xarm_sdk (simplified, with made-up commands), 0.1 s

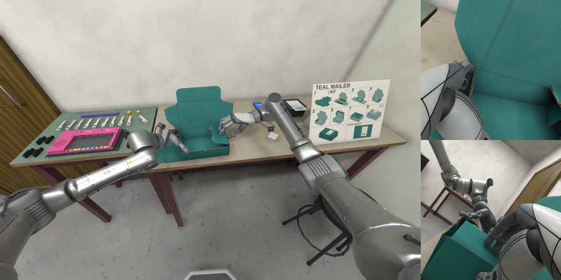R 691 -105 938, -8 61 -79, -10 78 62, 41, tips 14 23 134, 25 82 136, 6 78 135, -12 79 131. L 673 84 913, 10 -82 -56, -93 -27 24, 104, tips 6 40 114, 24 -144 111, 6 -143 112, -11 -143 108. Base. Camera 138 -3 1424, 73 -3 -69, -5 -100 0
right.set_servo_cartesian([690.9, -105.4, 937.5, 141.7, 0.0, -172.6])
right.set_gripper_position(335)
right.move_thumb(14.1, 23.1, 134.1)
right.move_index(25.2, 82.1, 135.9)
right.move_middle(6.4, 78.2, 134.8)
right.move_ring(-11.5, 78.9, 131.3)
left.set_servo_cartesian([673.2, 83.7, 913.4, 157.1, -52.8, -55.3])
left.set_gripper_position(850)
left.move_thumb(5.7, 39.6, 114.3)
left.move_index(24.1, -144.2, 110.5)
left.move_middle(6.5, -143.1, 112.3)
left.move_ring(-11.3, -143.3, 108.5)
base.move(0.0, 0.0, 0.0)

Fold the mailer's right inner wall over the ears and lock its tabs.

right.set_servo_cartesian([692.7, -102.5, 929.9, 150.9, -0.1, -172.6])
right.set_gripper_position(338)
right.move_thumb(14.5, 22.8, 134.1)
right.move_index(25.2, 78.6, 135.8)
right.move_middle(6.4, 81.3, 135.9)
left.set_servo_cartesian([674.0, 82.3, 909.3, 159.4, -53.2, -57.2])
left.move_thumb(5.7, 38.1, 115.8)
left.move_index(25.3, -140.5, 112.9)
left.move_middle(6.2, -143.3, 113.1)
left.move_ring(-11.3, -143.2, 108.5)
